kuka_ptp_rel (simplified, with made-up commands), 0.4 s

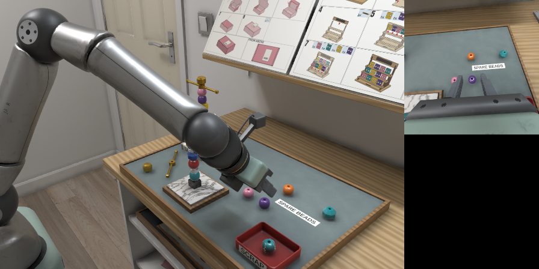R joints 9 26 -49 105 70 52 -94, 509 -354 84, 64 -1 -77, -1 -100 0, 41. Torso joints 376. Camera 30 -779 525, 54 71 -44, 78 -62 -4

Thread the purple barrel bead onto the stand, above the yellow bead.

PTP_REL {A1 1.52, A2 2.37, A3 2.32, A4 0.85, A5 3.64, A6 -1.48, A7 -3.41}
